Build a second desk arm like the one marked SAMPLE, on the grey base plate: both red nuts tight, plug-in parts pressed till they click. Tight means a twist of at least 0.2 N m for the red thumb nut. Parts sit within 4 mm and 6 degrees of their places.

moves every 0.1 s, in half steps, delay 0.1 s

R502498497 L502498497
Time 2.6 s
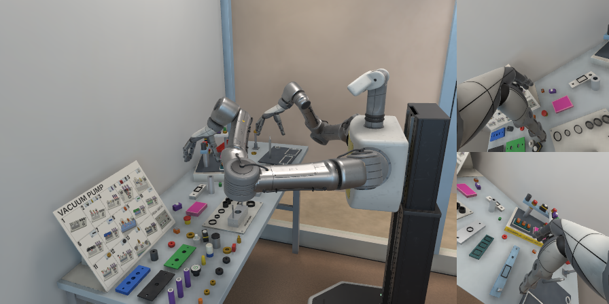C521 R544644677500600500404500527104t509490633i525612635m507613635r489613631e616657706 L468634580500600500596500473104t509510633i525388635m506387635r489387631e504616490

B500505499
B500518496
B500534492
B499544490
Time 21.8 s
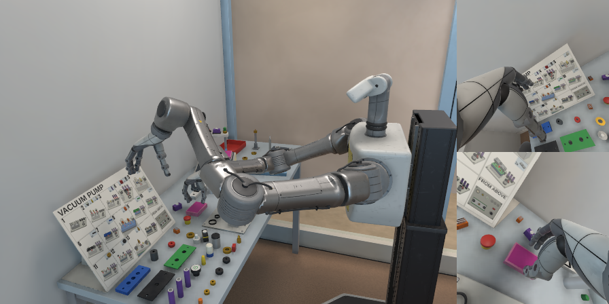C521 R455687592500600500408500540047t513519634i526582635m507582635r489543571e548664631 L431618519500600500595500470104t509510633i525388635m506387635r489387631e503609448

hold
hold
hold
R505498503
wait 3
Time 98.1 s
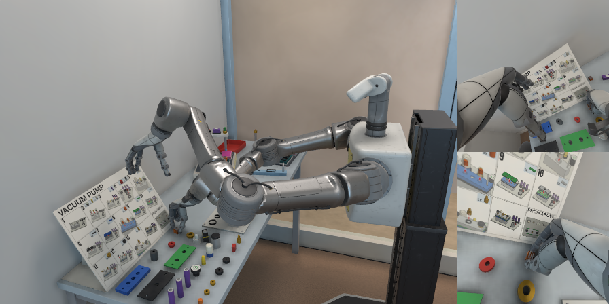C521 R439696553485597481423500564008t516532634i516567636m507547580r489544572e534640606 L431618519500600500595500470104t509510633i525388635m506387635r489387631e503609448

Rt504536484i507467484m500500496r500500497
R503496502t504536484i507466483m500500497r500500497
R503484502t504535484m500500497r500500497
R507472507500498500500t504535484i507465483m500500497r500500497
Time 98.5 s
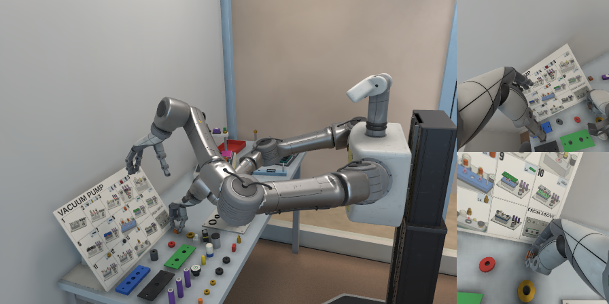C521 R439696553485597481423500564006t516535634i517566635m507547576r489544568e534640606 L431618519500600500595500470104t509510633i525388635m506387635r489387631e503609448

R522468528498484499500t504535484m500500497r500500497
R539470552498470499500t504535484m500500497r500501497
R555476575498456499500t504535484m500500497r500501497e531488634
R567480586497448498500t504535484m500500497e548484648
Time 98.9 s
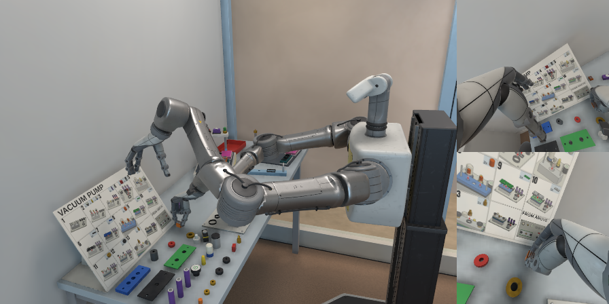C521 R443690557487597480417500556006t516535634i517566635m507547573r489544564e535638618 L431618518500600500595500470104t509510633i525388635m506387635r489387631e503609448

R574480593497444498500t504535484m500500497r500501498e561482647
R574480593497444498500t504535484i507465482m500501497e567480632
R573480592497442498500t504535484r499501499e573472619
R573480592496442495500t504535484r499501499
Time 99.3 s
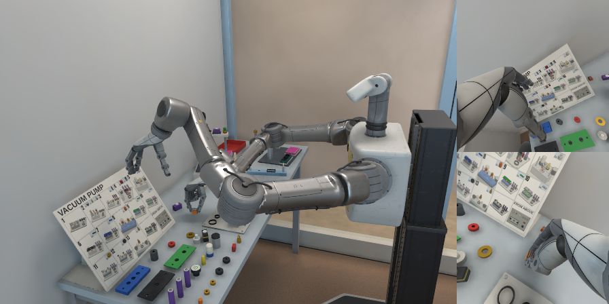C521 R457687575496597476402501521006t516535634i517566635m507548569r489545561e547634648 L431618519500600500595500470104t509510633i525388635m506387635r489387631e503609448

R573480592496442495500t504535484
R571480591497444498500t504535484
R568482588497444498500t504535484
R565486585498446496500t504535484
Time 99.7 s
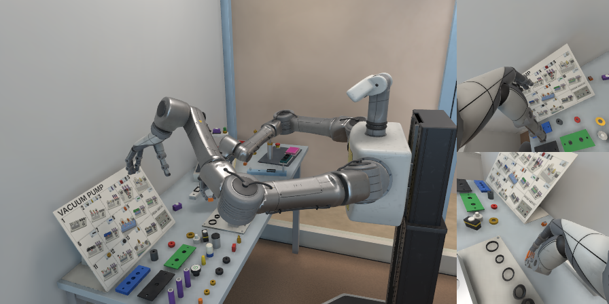C521 R472683594507597475402502481006t516535634i517566635m507548568r488546560e563626668 L431618519500600500595500470104t509510633i525388635m506387635r489387631e503609448

R565488585498448496500t504535484
R569490587498450496500t504535484
R570492585498452496500t504535484
R568494581498452496500t504535484
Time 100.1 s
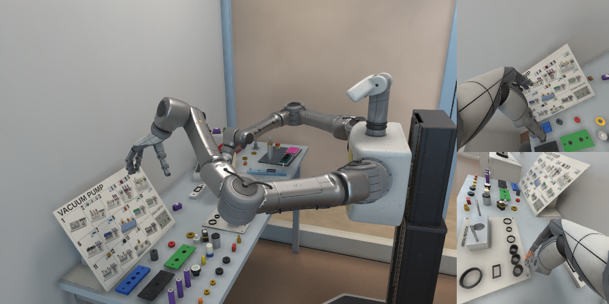C521 R487681612517596479416503446006t516535634i517566635m507548568r488546560e576620678 L431618519500600500595500470104t509510633i525388635m506387635r489387631e503609448

R564498579501448496500t504535484
R564500579502444494500t504535484e513506509
R566500580502442494500t503535484e508502506
R571498584502442497500t503535484
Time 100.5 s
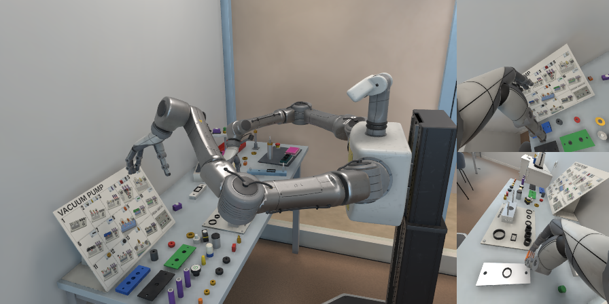C521 R500681629525596487440505420006t516535634i517566635m507548568r488546560e584621682 L431618519500600500595500470104t509510633i525388635m506387635r489387631e503609448

R573500587502442497500t503535484
R575500589503442495500t503535484
R575502589502442494500t503535484
R573502587503442495500t503535484e508496506
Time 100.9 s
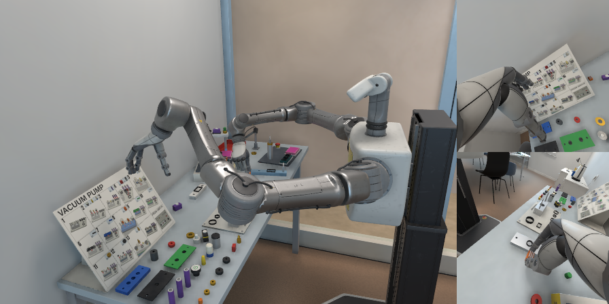C521 R515681647529596500477506403006t516535634i517566635m507548568r488546560e589622684 L431617519500600500595500470104t509510633i525388635m506387635r489387631e503609448

R576500587503442495500t503535484e510490507
R576500587503442495500t503535484
R576500587503442495500t503535484
R576500587503442495500t503535484
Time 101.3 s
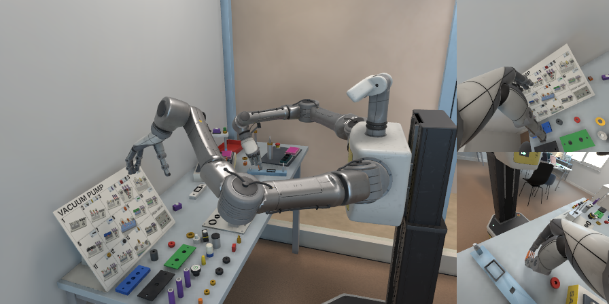C521 R531682666528595513518508402006t516535634i517566635m507548568r488546560e594620686 L431618519500600500595500470104t509510633i525388635m506387635r489387631e503609448

R576500587503442495500t503535484e529476508
R576500587505444496500t503535484e527452507
R576500587505444496500t503535484e535446505
R578500588503444495500t503535484e541466507
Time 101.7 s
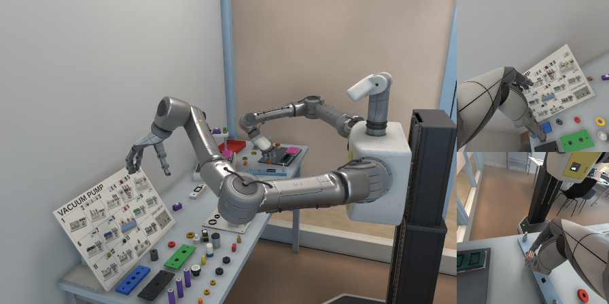C521 R546682685522594525556509417006t516535634i517566635m507548568r488546560e602615689 L431617519500600500595500470104t509510633i525388635m506387635r489387631e503608448

R575500584502444497500t503535484e552482509
R570502578502448497500t503535484e555492509
R555504560504460498500t503535484e544496506
R537508541504472498500t503535484e527500504
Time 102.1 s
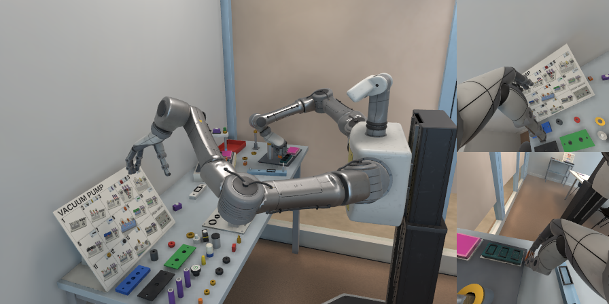C521 R559683700513594532580509441006t516535634i517566635m507548568r488546560e613609691 L431618519500600500595500470104t509510633i525388635m506387635r489387631e503609448

R520512521t503535484e509504501
R507514507t503535484
R503510499t503535484
Rt503535484
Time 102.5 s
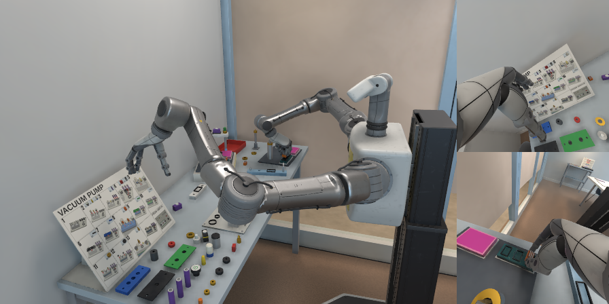C521 R565686708508593535589509456006t516535634i517566635m507548568r488546560e618609691 L431618519500600500595500470104t509510633i525388635m506387635r489387631e503609448

R502500497500498500500t503535484
R501498498t503535484
Rt503535484
Rt503535484
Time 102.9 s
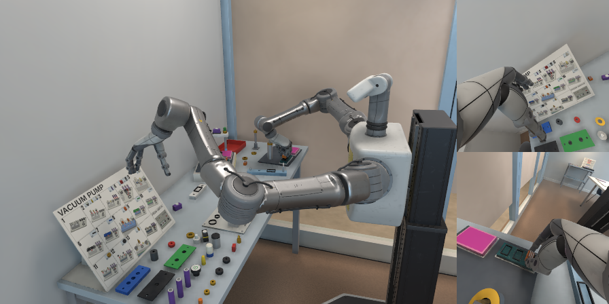C521 R566686708508593535589509456006t516535634i517566635m507548568r488546560e618609691 L431617519500600500595500470104t509510633i525388635m506387635r489387631e503609448

Rt503535484
Rt503535484
Rt503535484
Rt503535484
R499498497t503535484
Rt503535484
R501498496t503535484
Rt503535484
Rt503535484
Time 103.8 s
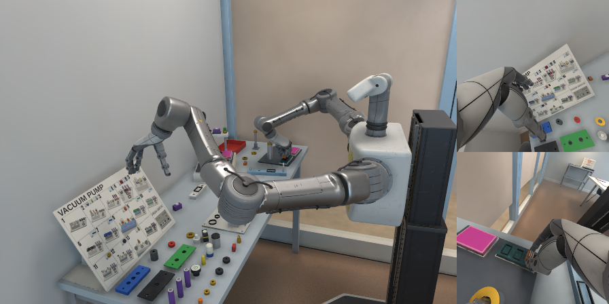C521 R565686708508593535590509456006t516535634i517566635m507548568r488546560e617610691 L431618519500600500595500470104t509510633i525388635m506387635r489387631e503609448

Rt503535484
R501498498500502500500t503535484
R501502496501504503500t503535484
R499504494t503535484
R501506496t503535484
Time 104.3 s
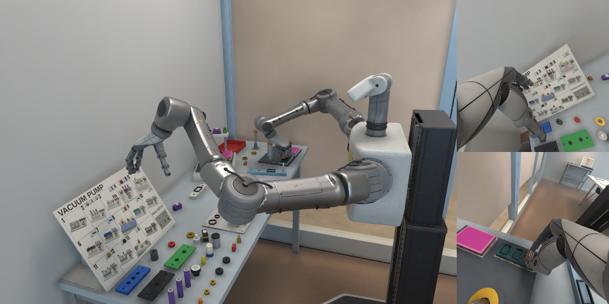C521 R565687708508593535589510455006t516535634i517566635m507548568r488546560e617610691 L431618519500600500595500470104t509510633i525388635m506387635r489387631e503609448

R501504496t503535484
Rt503535484
R502498494t503535484
R504498491t503535484
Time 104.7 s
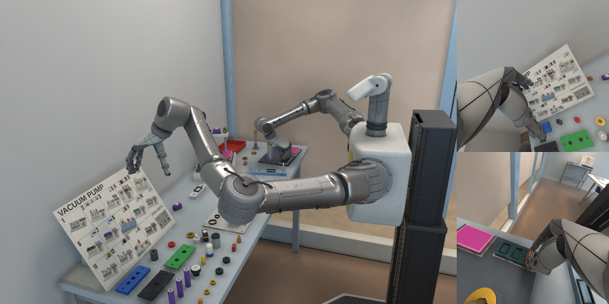C521 R565688707508593535589510455006t516535634i517566635m507548568r488546560e617610691 L431618519500600500595500470104t509510633i525388635m506387635r489387631e503609448

R503498495491500499500t503535484
R502498504478500497500t503535484
R500500507473500496500t503535484
R499502504t503535484
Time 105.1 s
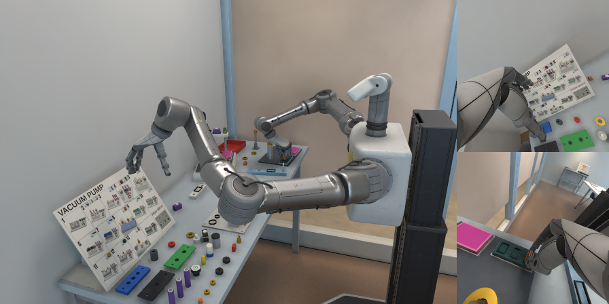C521 R565688707509596525589504454006t516535634i517566635m507548568r488546560e617610691 L431617519500600500595500470104t509510633i525388635m506387635r489387631e503609448

Rt503535484
Rt503535484
Rt503535484
Rt503535484
Rt503535484
R501500498t503535484
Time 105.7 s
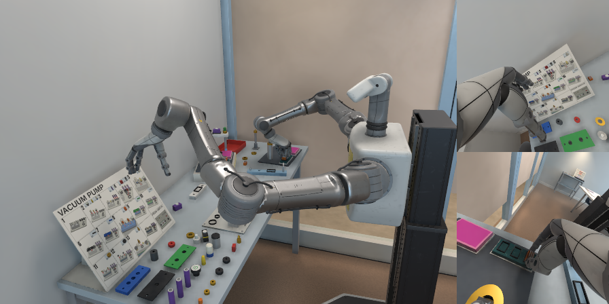C521 R565689707510597522589502454006t516535634i517566635m507548568r488546560e616611691 L431617519500600500595500470104t509510633i525388635m506387635r489387631e503609448

R501506498t503535484
R501510498t503535484
R501512498t503535484
R501516498t503535484
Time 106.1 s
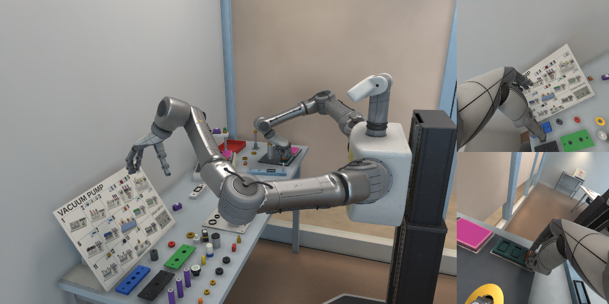C521 R565689708510597522589502454006t516535634i517566635m507548568r488546560e615612691 L431617519500600500595500470104t509510633i525388635m506387635r489387631e503609448

R501520498t502534484
R501520498t502534484
R501520498t504535484
R500516500t504535485
R500508500t504535485
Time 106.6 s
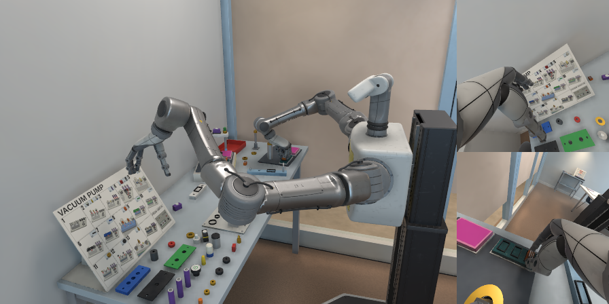C521 R565690707510597523589502454006t516534633i517565635m507548568r488546560e615612691 L431618519500600500595500470104t509510633i525388635m506387635r489387631e503609448

R501502498t504535485
R501496498t504535485
R501494498t504535484
Rt504536484
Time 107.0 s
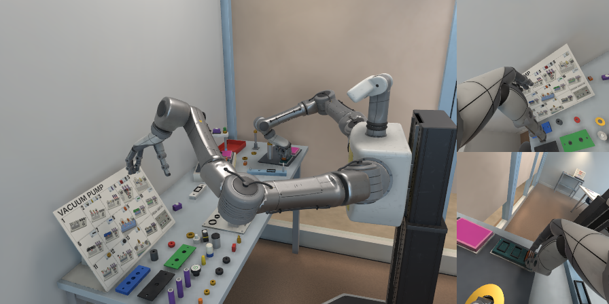C521 R565690708510597522589502454007t516534634i517565635m507548568r488546560e615612691 L431618519500600500595500470104t509510633i525388635m506387635r489387631e503609448

R501496498500500500500t504536484
Rt504536484
Rt504536484
Rt504536484 Lm500501500
Rt504536484 Li497500500m499516499r500509501
Rt504536484 Li494500500m498543486r499540495
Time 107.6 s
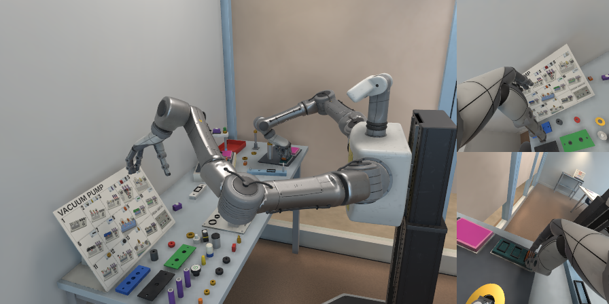C521 R565689708510597522589501454007t516534633i517565635m507548568r488546560e615612691 L431617519500600500595500470104t509510633i525388635m506388635r489387631e503609448

Rt504536484 Li493500500m500558462r500566467
Rt504536484 Li495500500m501545450r500555446
Rt504536484 Li497500500m502521462r502526452
Rt504536484 Lr501505475
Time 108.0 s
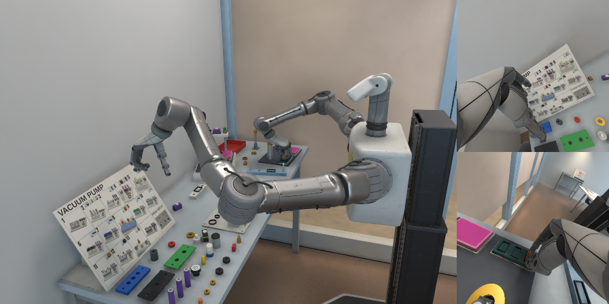C521 R565689708510597522589501454007t516534633i517565635m507548568r488546560e615612691 L431617519500600500595500470076t509510633i518388634m506448599r488453600e503609448

Rt504536484 Lm500501494r501500491
Rt504536484 Lr500500495
Rt502519494i503482493 Lt501495501i500503501
Rt500499500i500499500 Lt502491501i500507501
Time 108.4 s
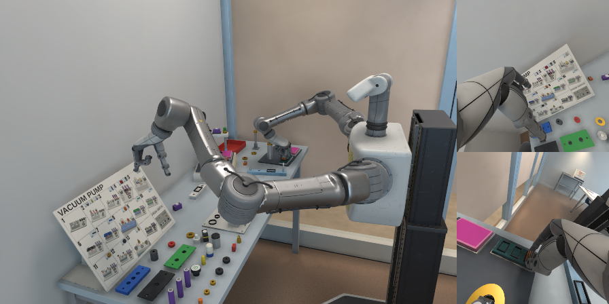C521 R565689708510597522589501454007t516534633i517565635m507548568r488546560e615612691 L431617519500600500595500470073t509510633i516389635m506453580r489457573e503609448

Ri500501500 Lt502489500i500509500
Lt502490500i500510500
Rt500500499i500500499 Lt502491500i500509500
Ri500500499 Lt502490500i500510500
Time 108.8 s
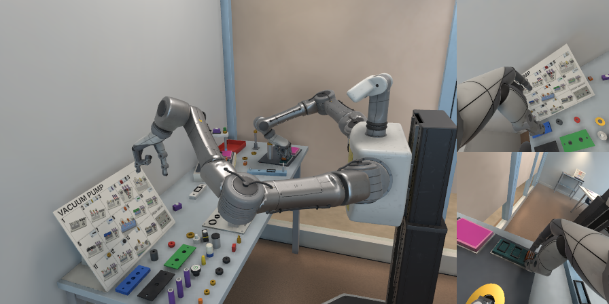C521 R565689708510597522589501454010t516532634i517568635m507548568r488546560e615612691 L431617519500600500595500470055t511498634i516400635m506453580r489457572e503609448

Rt499496500i500504500m500500501r500500501 Lt502489500i500511500
Rt499494500i500507500m500500502r500498505 Lt502489500i500510500
Rt499495501m500499508r501497507 Lt502490500i500510500
Rt500498501m499499509r501498507 Lt502491500i500510500
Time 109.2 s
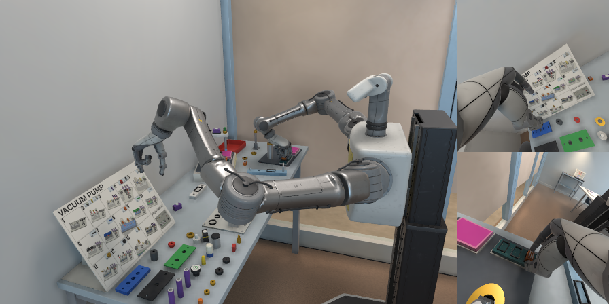C521 R565689708510597522589501454013t515530633i517570635m507548568r488546561e615612691 L431617519500600500595500470039t512487634i517411636m506453580r489457572e503609448

Ri499500501m499499508r500499506 Lt501492500i500505499
Rm500500505r500500504 Li500506499
Lt499500500i500506499r500500499
Ri500499500 Lt500489497i501518496m500500498r500499497
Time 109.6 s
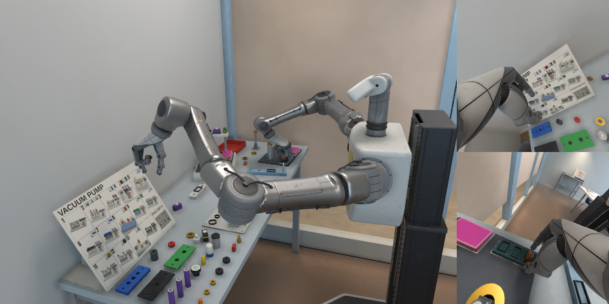C521 R565689708510597522589501454018t515526634i516575636m507547579r489543570e615612691 L431618519500600500595500470022t514475634i517422635m506453580r489457572e503609448

Lt500499500i499500500m500500501r500499500
Lt500496499i500501500m500500501r500500501
R501492498 L501500503t499504501i499492502
R502480497 L500502514499502502500
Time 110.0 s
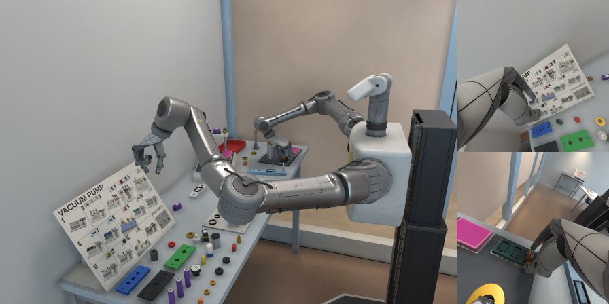C521 R565689708510597522589501454018t515526634i516575636m507547580r489543571e615612691 L431618519500600500595500470015t515471633i517428634m506453580r489456571e503609448

R500466490499504502500 L497504537496504502500
R497454476498510503500 L491508562495506504500
R490450454495520504500 L487510586493508503500e476494576
R484454428493532507500 L485514599491510503500
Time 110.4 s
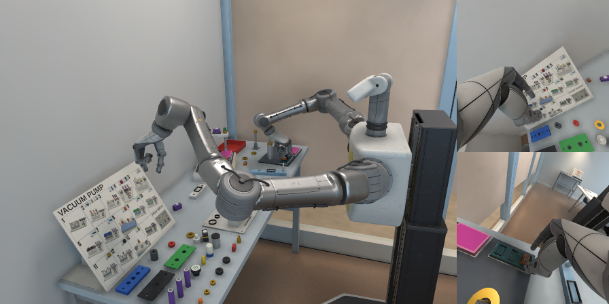C521 R565683705509597521587502451018t515526634i516575636m507547580r489543571e617609691 L430619527499600498594500467018t515474634i516425635m506453580r489457571e501609455

R482458410492542509500 L483514605491510506500
R482458403489544509500e505474496 L485516606491512506500
R481458401488544511500 L485516606491512506500
R481456401488544511500 L485514606490510508500
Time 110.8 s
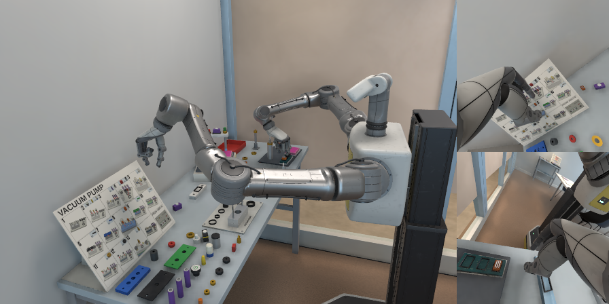C521 R562676691508598515574504433018t515526634i516575636m507547580r489543571e619604691 L426622545497600492592500461018t515474634i516425635m506453580r489457571e497607474

R483460405489542509500 L483516605490510508500
R483462413489540509500 L485516606490512508500
R485468424489534509500 L485532595493510507500
R488472436490528508500 L490558574495508507500
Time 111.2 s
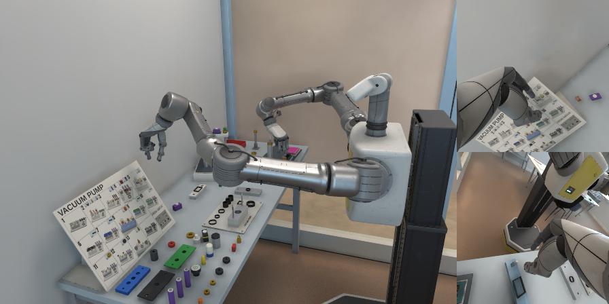C521 R557668671505600507551504414018t515526634i516575636m507547580r489543571e624600690 L422625568493599484589499454018t515474634i516425635m506453580r489457571e497606498

R493480451492522504500 L491582548497506505500e507538546
R496486468495514504500 L493598527
R498492482496508502500 L497606518501502503500
L500610514501502503500
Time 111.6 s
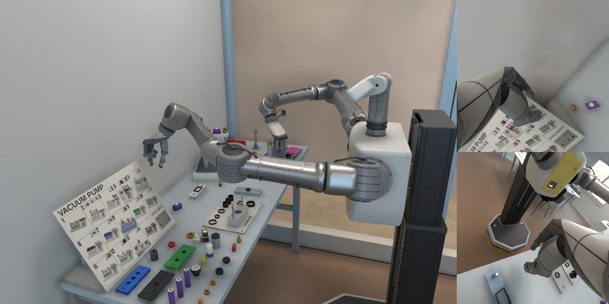C521 R554663659501600501533501406018t515526634i516575636m507547580r489543571e626598690 L420641583490598481586499450018t515474634i516425635m506453580r489457571e499612510

L500610514499502502500
L499608512499502502500
L502604508e507554515
L501596503
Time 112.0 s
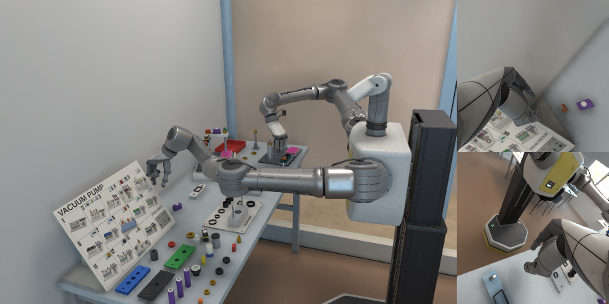C521 R554663659501600500531500405018t515526634i516575636m507547580r489543571e627598690 L419664587489597480586499448018t515474634i516425635m506453580r489457571e499626512

L501584503
L502568501
L504550501
L503530499
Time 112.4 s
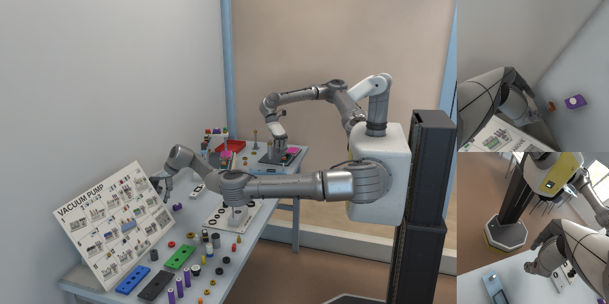C521 R554663658501600500531500405018t515526634i516575636m507547580r489543571e627598690 L419681588488597480585499448018t515474634i516425635m506453580r489457571e501635513

L501514498
L501504498
hold
hold
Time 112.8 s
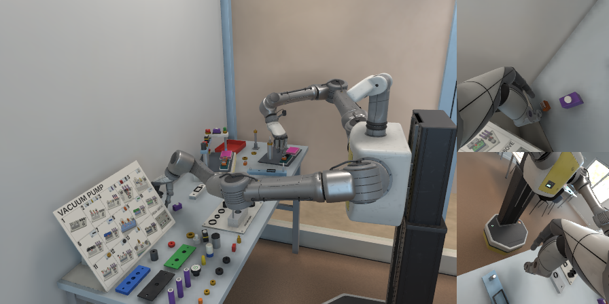C521 R554663659501600500532500405018t515526634i516575636m507547580r489543571e627598690 L419687588488597480585500448018t515474634i516425635m506453580r489457571e501637514

hold
hold
hold
L502496494
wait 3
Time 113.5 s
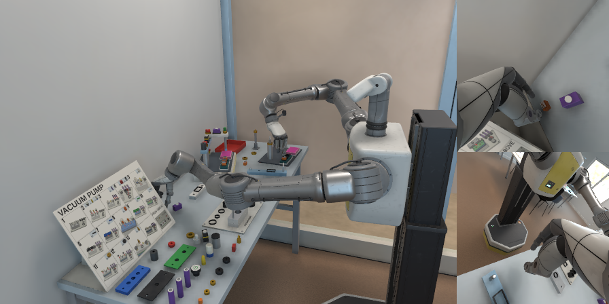C521 R554663659501600500532500405018t515526634i516575636m507547580r489543571e627598690 L419687588488597480585500448018t515474634i516425635m506453580r489457571e501637514

L502508497499502502500
L501518496
L501530496
L502536497499500502500
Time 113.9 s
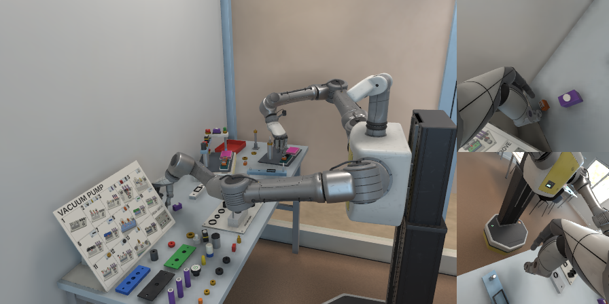C521 R554663659501600500532500405018t515526634i516575636m507547580r489543571e627598690 L418690588487597479585500447018t515474634i516425635m506453580r489457571e501639514

L504532498
L502520497
hold
hold
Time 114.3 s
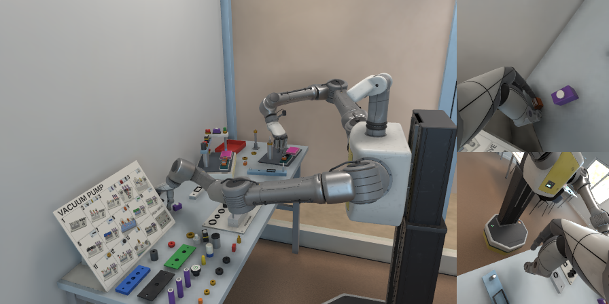C521 R554663659501600500532500405018t515526634i516575636m507547580r489543571e627598690 L418695588487597479585500447018t515474634i516425635m506453580r489457571e503642515

hold
Lt501497500i500502500
Lt501496500i500504500
hold
Lt501497500i500504500
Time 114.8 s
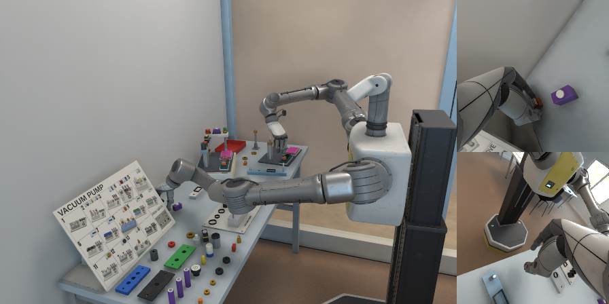C521 R554663659501600500532500405018t515526634i516575636m507547580r489543571e627598690 L418696588487597479585500447015t515471634i517426635m506453580r489457571e503642515

Li500504500
Lt500498500i500504500
Lt500498500i500504500
Lt500497500i500504500
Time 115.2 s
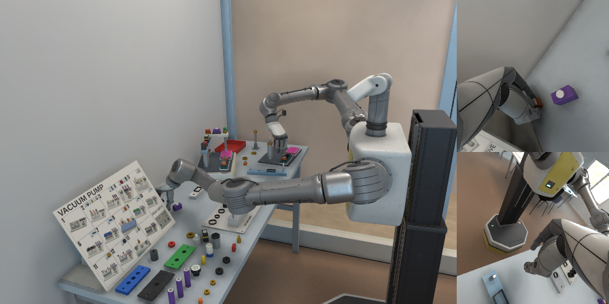C521 R554663659501600500532500405018t515526634i516575636m507547580r489543571e627598690 L418696588487597479585500447010t515469634i517431635m506453580r489457571e503642515

Lt500501500i499500500
Lt501488497i502513496m500500499r500500499
Lt503474491i505526489m500500497r500500497
Lt504464485i507534483m500500496
L502492497t504465485r500500497
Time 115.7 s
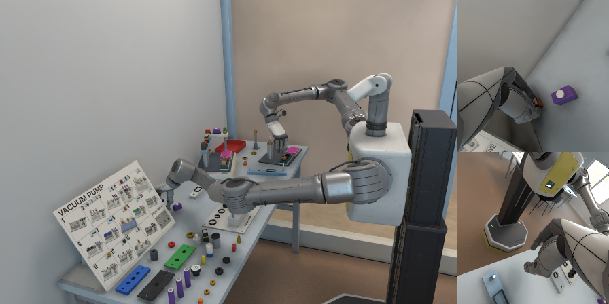C521 R554663659501600500532500405018t515526634i516575636m507547580r489543571e627598690 L418696588487597479585500447007t516467634i519434635m507453579r489457570e503642515

L504482498t504465484i502534482m500500497r500500497
L516468501500504500500t505465484i506534483m500500497r500500497
L536452508500514500500t504465484m500500497r500500497e486478471
L556446517500524500500t504465484m500500497r500499497
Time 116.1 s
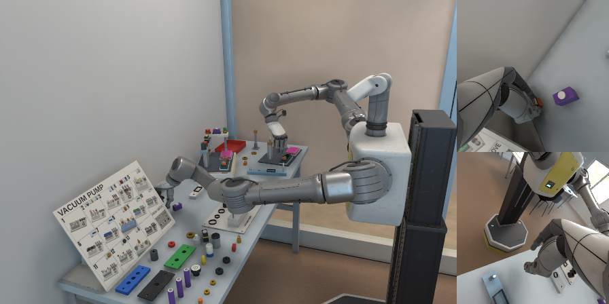C521 R554663659501600500532500405018t515526634i516575636m507547580r489543571e627598690 L419693588486597479584500446006t516466634i517435635m507453575r489457566e502641513

L575446525500532500500t504466485m500500497r500499497
L589464533501538498500t504466485m500500497r500499497
L594488536501540498500t504466485m500500497
L595512535499542497500t504466484m500499497r500499498
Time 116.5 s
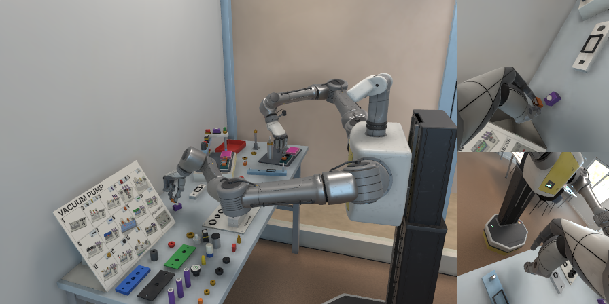C521 R554663658501600500531500405018t515526634i516575636m507547580r489543571e627598690 L433683593481597483571501430006t516466634i517434635m507453571r489455562e499638503

L595530535499542497500t504466484e501518484
L591534534499540497500t504466484m500498499r500498499
L586534531501536498500t504466485
L571532525501530498500t504466485
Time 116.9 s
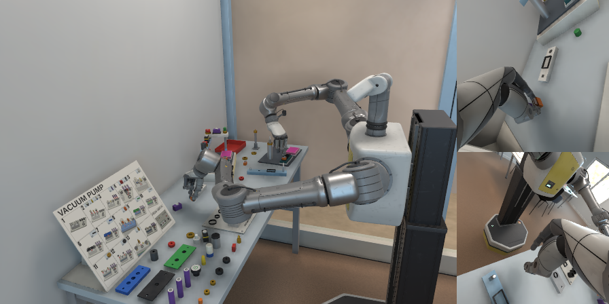C521 R554663659501600500531500405018t515526634i516575636m507547580r489543571e627598690 L452688601477597488548501412006t516465633i517434635m507452568r489454560e498641499

L551530518501522498500t504466485
L530526509501514498500t504466485
L515520503t504466485
L506512499t504466485
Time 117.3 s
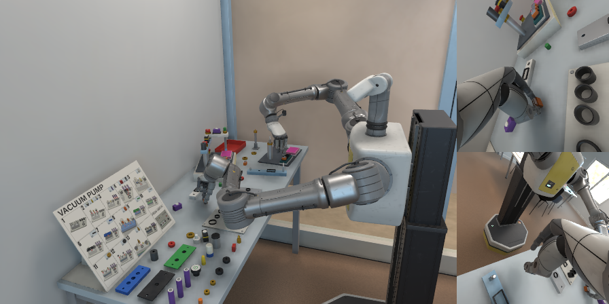C521 R554663659501600500532500405018t515526634i516575636m507547580r489543571e627598690 L463694606475597492532501405007t516466633i517434635m507451568r489453560e499646498

Lt504466485
Lt504466485
L501500498t504466485
Lt504466485
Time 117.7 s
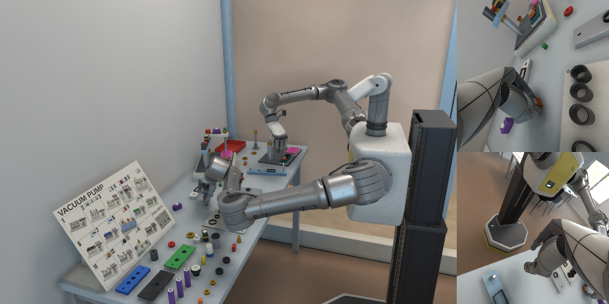C521 R554663658501600500532500405018t515526634i516575636m507547580r489543571e627598690 L464696606476597493532501405007t516466633i517434635m507451568r489453560e500647498

Lt504466485
Lt504466485
Lt504466485
Lt504466485
Rt500499500i500502500 Lt501482494i503518493
Lt500499500i500501500
Lt500501500i500499500
hold
Lt500500499i500500499
